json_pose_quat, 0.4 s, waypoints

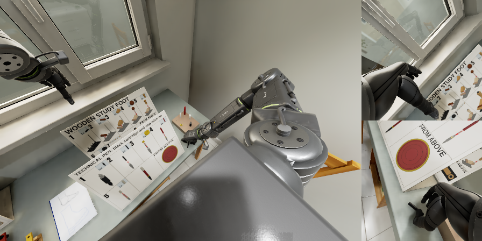R 331 -265 19, 0 0 -100, 76 65 0, 8, tips 15 24 91, 15 54 91, 5 36 62, -8 34 56, -18 33 50. L 564 75 442, 0 0 -100, -100 0 0, 81, tips 13 10 103, 18 -89 104, 3 -90 105, -11 -90 102, -24 -88 86. Base. Head -36 55. Camera 112 -44 710, 46 -34 -82, -59 -81 0
{"right": {"position": [0.331, -0.265, 0.019], "rotation": [0.000, -0.419, -0.908, 0.002], "gripper": 0.008, "thumb": [0.015, 0.024, 0.091], "index": [0.015, 0.054, 0.091], "middle": [0.005, 0.036, 0.062], "ring": [-0.008, 0.034, 0.056], "little": [-0.018, 0.033, 0.050]}, "left": {"position": [0.564, 0.075, 0.442], "rotation": [0.000, 0.707, -0.707, -0.001], "gripper": 0.081, "thumb": [0.013, 0.010, 0.103], "index": [0.018, -0.089, 0.104], "middle": [0.003, -0.090, 0.105], "ring": [-0.011, -0.090, 0.102], "little": [-0.024, -0.088, 0.086]}, "base": [0.000, 0.000, 0.000], "head": [-0.630, 0.965]}

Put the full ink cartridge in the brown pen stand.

{"right": {"position": [0.333, -0.264, -0.003], "rotation": [-0.003, -0.412, -0.911, -0.001], "thumb": [0.015, 0.025, 0.091], "middle": [0.005, 0.037, 0.062], "ring": [-0.008, 0.034, 0.055], "little": [-0.017, 0.033, 0.051]}, "left": {"position": [0.563, 0.075, 0.442]}}
